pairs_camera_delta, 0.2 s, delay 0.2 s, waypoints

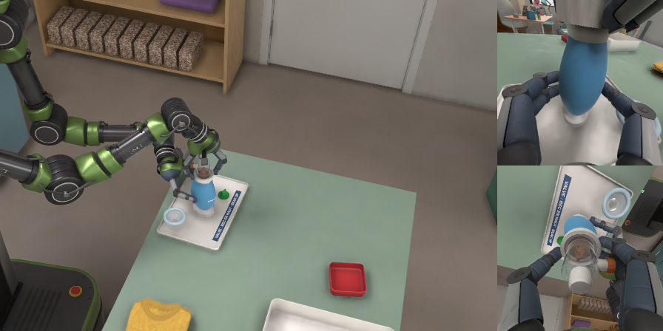R -129 18 1930, -5 70 71, -99 9 -15, 49, tips 0 -33 145, 12 34 146, -12 31 146. L -142 78 1996, 75 61 -23, -61 53 -59, 54, tips 0 36 144, 12 -35 146, -12 -34 145. Base. Camera 2414, 5 -70 -72

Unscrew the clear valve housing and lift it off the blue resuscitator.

R: position x=+1 y=-3 z=-3 rotation rx=+0.2 ry=-1.0 rz=-1.8 grip=-15 thumb thumb_x=+0 thumb_y=+7 thumb_z=-1 index index_x=+0 index_y=-7 index_z=-1 middle middle_x=+0 middle_y=-5 middle_z=-1 | L: position x=-1 y=+1 z=+2 rotation rx=+0.4 ry=+0.0 rz=-0.3 grip=-15 thumb thumb_x=+0 thumb_y=-28 thumb_z=-8 index index_x=+0 index_y=+22 index_z=-5 middle middle_x=+0 middle_y=+27 middle_z=-9 | base forward=+0 left=+0 turn_left=+0.0
